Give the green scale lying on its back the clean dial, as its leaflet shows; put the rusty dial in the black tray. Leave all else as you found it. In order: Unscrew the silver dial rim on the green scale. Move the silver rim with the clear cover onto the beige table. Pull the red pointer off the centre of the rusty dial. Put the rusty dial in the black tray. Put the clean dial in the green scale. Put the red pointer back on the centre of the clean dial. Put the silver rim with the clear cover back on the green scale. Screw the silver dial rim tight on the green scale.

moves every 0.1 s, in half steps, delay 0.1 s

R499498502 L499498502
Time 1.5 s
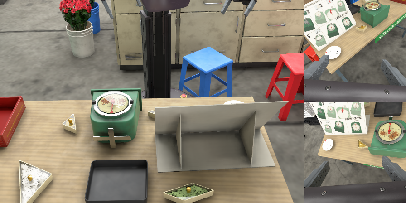C539 R473635557539574444408527472110e391611638 L588657594449555433431520570110e638628715

B502500499
B508499495
R499500502 B517497490
L500502497 B526495484
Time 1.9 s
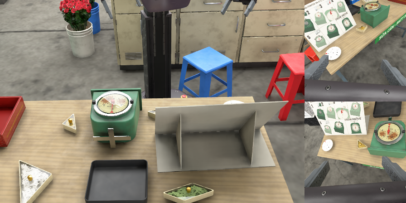C539 R472634556538573444408527473110e391611637 L587656592448554434432521570110e639628713

B533494480
B539493476
B544492473
B548491471
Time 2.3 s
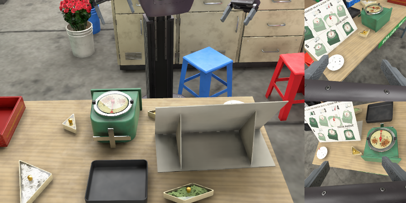C539 R465635542534574442406527479110e389611630 L582657570444555438437520575110e642628691

B552491469
B554490467
B555490466
B554490467
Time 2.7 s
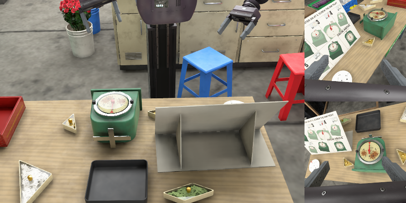C539 R453635524528574439404527489110e387611619 L573657540438555444444520581110e643628655

B552490468
B549491470
B545492473
B539493476
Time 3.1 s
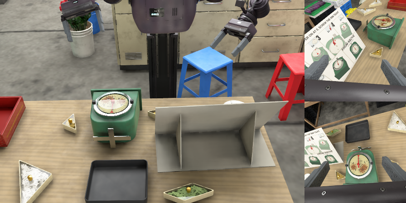C539 R439635507522574436404527498110e382611608 L560657512433555450452520586110e641628619

B532494480
B526496484
B518497489
B510499494
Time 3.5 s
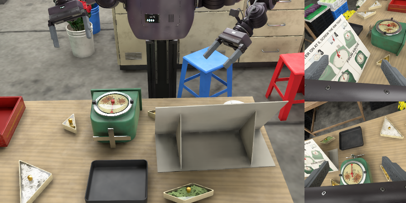C539 R430635498519574435404528503110e379612601 L551657495430555454458520588110e638628595

hold
hold
R502498504
hold
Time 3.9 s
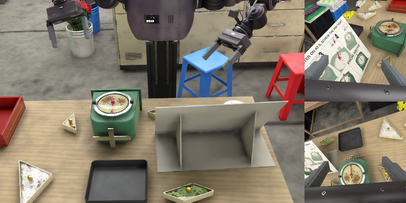C539 R429635497518573435404527504110e378612600 L550657494430555454458521588110e638628592

hold
hold
hold
hold
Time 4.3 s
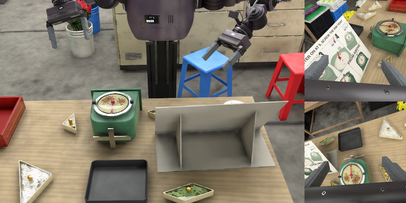C539 R429635496518574435404527504110e379611600 L550657493430555454458520588110e638628591

hold
hold
R499496502 L499496502
R499484502e500482500 L499486502e500486497
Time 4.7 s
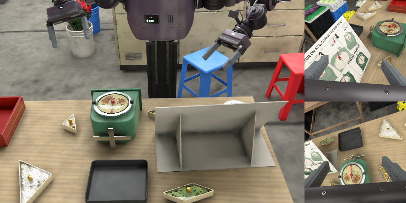C539 R429635497518574435404527504110e379611600 L550657494430555454458520588110e638628591

R500468503e500468500 L500470503e500468497
R500456503e502456501 L502456504e500460497
R502452504e503450503 L502450504e501462496
R500450503e503448503 L502450501e499462494
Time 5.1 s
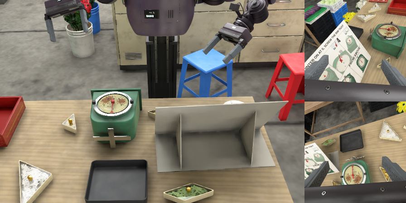C539 R429627497518574435404527504110e379605600 L550649494430555454458520588110e638622591

R500456503e502454501 L500456500e499460494
R500462503e500460500 L499460502e501460496
R500462503e498460499 L499462502e500460497
R500464503e498464496 L500464503e501458498
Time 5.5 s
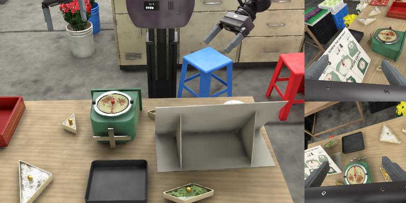C539 R429618497518574435404527504110e379595600 L550639494430555454458520588110e638614591

R500474503e497474495 L500476503e500464500
Re498488496 L500490503
hold
hold
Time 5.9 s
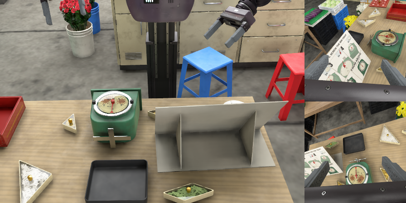C539 R429614497518574435404527504110e379589600 L550636494430555454458520588110e638606591

hold
hold
R502512504501498496460 L489506507502502501475
R507528504503498490460 L477516509
R512550502507496482460 L460528514503504503500
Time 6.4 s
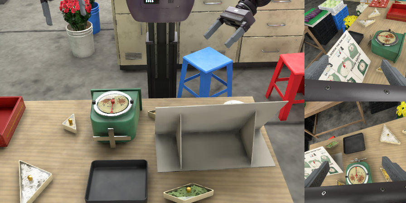C539 R430615497520574435404529504110e378592599 L549636494429555455458520589110e638607591

R516564500511494478500 L445538520506506505500
R521578499512492473460e499634445 L433546522508508506500
R524586502513492472460e510620469 L426552524508510506500
R529588506516488474460e510572500 L423556528508510506500
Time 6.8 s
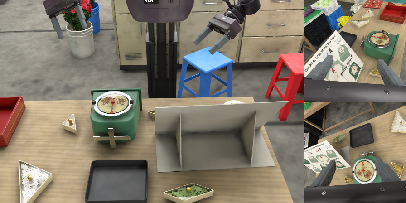C539 R433628496535573441410544502074e376616589 L538644498426554460462515591086e638608584

R537578505515482479460e504524511 L423556530508510506500
R536562504515480484460e497488503 L436548528506508505500
R532544503512482492469e493458496 L449538521505506504500
R524532502509484495500e494456492 L456532516503506505500
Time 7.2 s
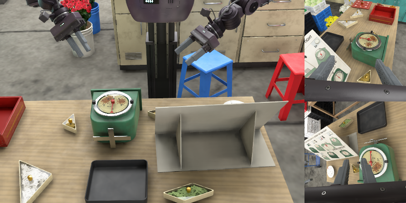C539 R441647496555572458420559497009e376622589 L520658503421553470469507595085e636615568

R524534502509484495500e502496473 L456534519503506505500
R530538501511480499500e514546442 L451536519505506504500
R538546500512474505500 L445540520506506505500
R544548500511470509500e531550412 L456532516505504504500
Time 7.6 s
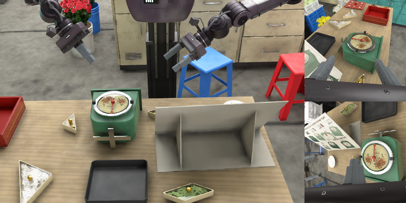C539 R446654496561573470422562492000e377624583 L510665507418551475472503596085e633620561

R547546500510470513500e527512416 L473520511503504503500
R544540500508472519500e522480422 L488508508
R541538500507474524500e522462425
R540538499505478525500e528458425
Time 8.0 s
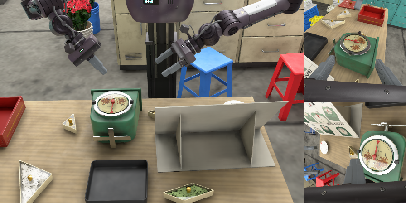C539 R456665495558581489419555478000e383628565 L503670509416550478475500597085e630625555

R538538498503480528500e534462427
R535536495502482530500e541456425
R533532494500484531500e548454426
R533528494497486532500e554458428
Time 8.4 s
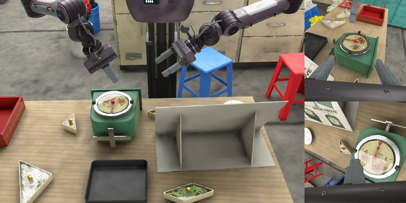C539 R464674494541591501414538466000e390618549 L503670509416550478475500597085e630625555

R531528494496488533500e559456434
R531526494495488535500e570456436
R531524494495488532500e577458441
R525520495496490527500e569462453
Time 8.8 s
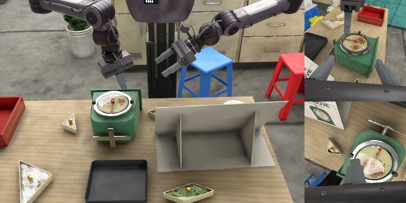C539 R472680491516599502411515457000e403609534 L503670509416550478475500597085e630624556

R517514496496492520500e555468468
R508506499498496512500e536482481
hold
hold
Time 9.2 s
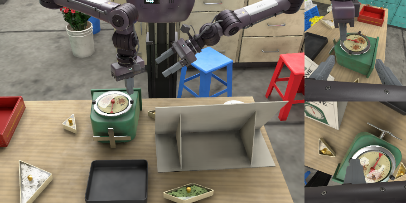C539 R476684490500600500413500451000e414602527 L504670509416550478475500597085e630624556

hold
hold
hold
hold
R499500504 L499498504
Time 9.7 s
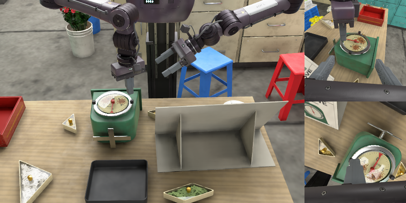C539 R476684490500600500413500451000e414602527 L503670509416550478475500597085e630624556

hold
R499498504
hold
hold
R499514502e504494498
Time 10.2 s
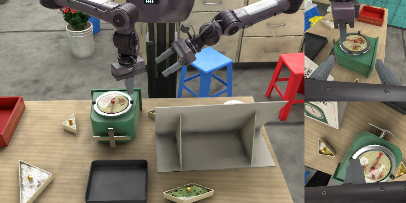C539 R476684490500600500413500451000e414602527 L503670509416550478475500597085e630624556

R499530502e508492496
R499548502e512492495
R500560503e520494491
R501554508e516496493
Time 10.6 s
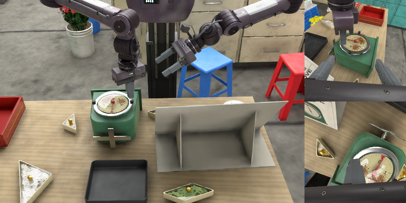C539 R476690490500600500413500451000e416600527 L503670509416550478475500597085e630624556

R503538515e509504495
R504518527
R504504537
R504498537
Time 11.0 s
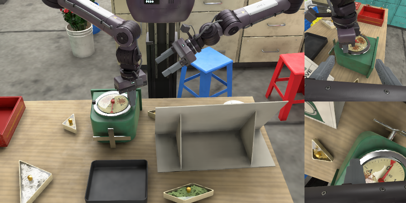C539 R477700493500600500413500451000e417600526 L503670509416550478475500597085e630624556

R500498531500498500500
R500500518
R499500507500500500500
hold
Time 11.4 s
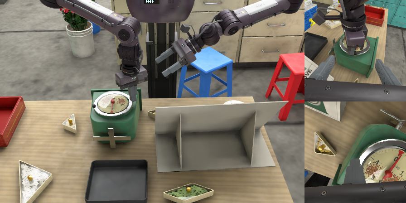C539 R477699499500600500413500451000e416601526 L503670509416550478475500597085e630624556

hold
hold
hold
R497498516
R492498532
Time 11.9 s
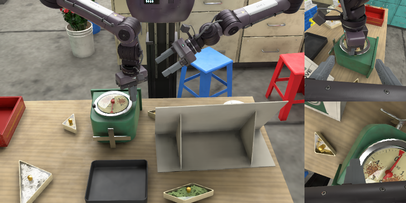C539 R477700499500600500413500451000e416601526 L503670509416550478475500597085e630624556

R478500555
R460500571
R435498570
R415498557
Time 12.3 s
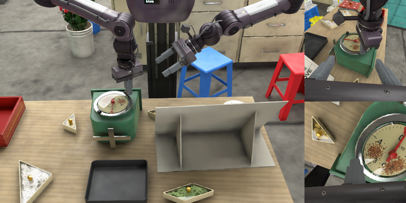C539 R471700512500600500413500451000e409601531 L504670509416550478475500597085e630624556

R401500530e422496573
R396500500e432496574
R404500468e454500556
R416500442e479500529
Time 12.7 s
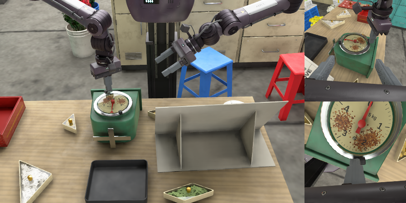C539 R449699515500600500413500451000e392601547 L503670509416550478475500597085e630624556

R441500418e505498494
R468498404e526496465
R500498399e548494441
R529498405
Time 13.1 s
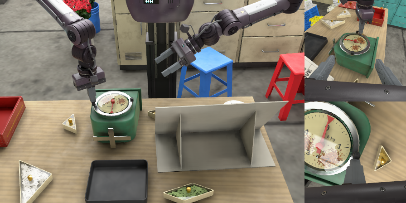C539 R438700496500600500413500451000e391600547 L503670509416550478475500597085e630624556

R559496419
R580496437
R596498465
R603498494
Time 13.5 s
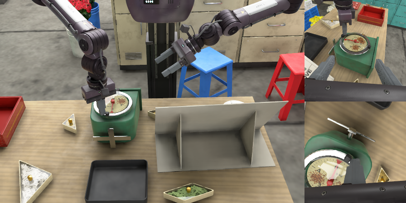C539 R452700479500600500413500451000e406601533 L503670509416550478475500597085e630624556

R598498526
R589498552498496499500
R566498577498488499500e516496493
R543498592500478500500
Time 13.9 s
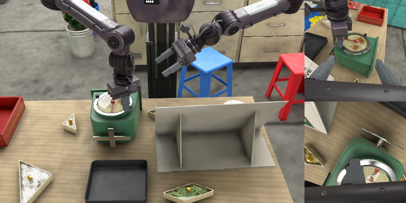C539 R473700487500600500414500449000e417602526 L503670509416550478475500597085e630624556

R516500594500470500500
R493500587501466498500
R472500575501464498500
R461500564500464500500
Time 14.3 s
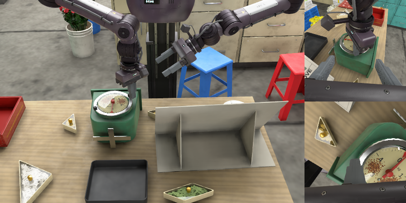C539 R476699506500600500429500430000e413600528 L504670509416550478475500597085e630624556

R453500552500462500500
R446500541502462501500
R440498529502464501500
R435498519500464500500
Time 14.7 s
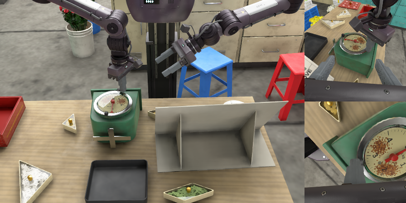C539 R465700516500600499452499412000e403599535 L503670509416550478475500597085e630624556

R432500507500464500500e456492547
R430500491502464501500
R428498472502464501500
R429498455500464500500
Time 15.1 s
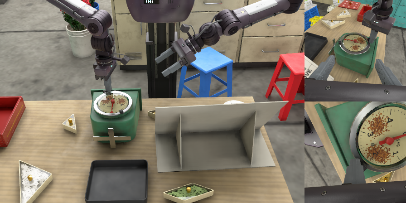C539 R450700516500600500478500402000e393598546 L503670509416550478475500597085e630625556

R441500436500470500500
R457500429500478500500
R477498443500488500500
R494496464
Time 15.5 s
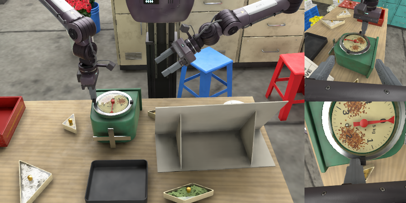C539 R438700502501600500498500400000e390598549 L503670509416550478475500597085e630625556

R501486483498498496500
R503476497499500492500
R502470504499500489500
R500474503498500490500
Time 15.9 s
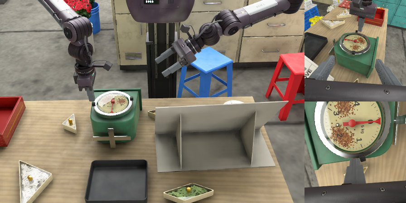C539 R438696498505600500499500400000e390597549 L503670509416550478475500597085e630624556

R502484501499500494500
R502494501
hold
hold
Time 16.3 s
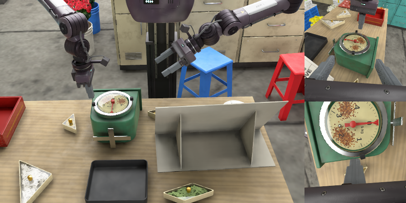C539 R438694498509600500499500400000e389597552 L503670509416550478475500597085e630625556

R500498503500500497540 L490504500501502493500
R502498504499500494540 L478514495501504486500
R504496501500500490540 L463524488502508478500
R507494501500500484540 L453530485504512473500e434506407
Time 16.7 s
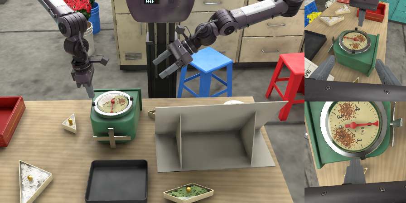C539 R439693498512599500499500400000e388597553 L500672508419556481478501597085e627626551

R507494501500500482540 L449532484504512470500
R507494504501500480540 L451532484504512467500
R509494505501500480540 L452532486504512467500
R510498503500500482540 L453532485503510468500
